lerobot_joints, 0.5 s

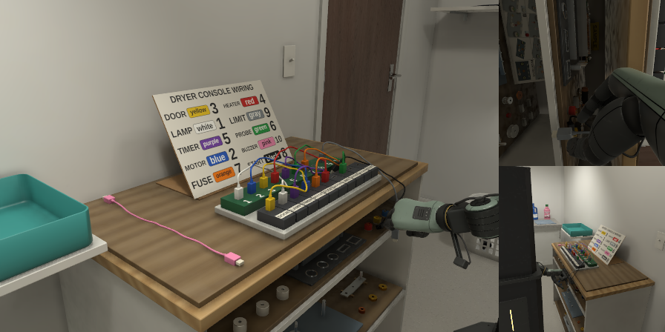R joints 30 -3 78 -70 -77 46, 269 -371 748, -68 -39 -62, 34 -92 20, 16, tips 19 32 149, 21 80 150, 8 53 90, -13 48 80. Torso joints 697. Base. Camera 1303 -68 1267, -74 -59 -32, -63 78 0
{"j1.pos": 30.4, "j2.pos": -2.9, "j3.pos": 78.3, "j4.pos": -70.3, "j5.pos": -76.5, "j6.pos": 45.9, "grip.pos": 13, "thumb_x.pos": 19.2, "thumb_y.pos": 31.9, "thumb_z.pos": 149.0, "index_x.pos": 20.5, "index_y.pos": 80.3, "index_z.pos": 150.3, "middle_x.pos": 8.3, "middle_y.pos": 52.7, "middle_z.pos": 89.7, "ring_x.pos": -13.4, "ring_y.pos": 48.5, "ring_z.pos": 79.9, "t1.pos": 697.0, "forward.pos": 0.0, "left.pos": 0.0, "turn_left.pos": 0.0}

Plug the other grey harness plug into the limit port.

{"j1.pos": 33.3, "j2.pos": -3.0, "j3.pos": 76.2, "j4.pos": -71.3, "j5.pos": -72.8, "j6.pos": 47.2, "grip.pos": 13, "thumb_x.pos": 19.3, "thumb_y.pos": 31.8, "thumb_z.pos": 149.0, "index_x.pos": 20.4, "index_y.pos": 80.5, "index_z.pos": 150.3, "middle_x.pos": 8.3, "middle_y.pos": 52.6, "middle_z.pos": 89.8, "ring_x.pos": -13.4, "ring_y.pos": 48.5, "ring_z.pos": 80.0, "t1.pos": 697.0, "forward.pos": 0.0, "left.pos": 0.0, "turn_left.pos": 0.0}
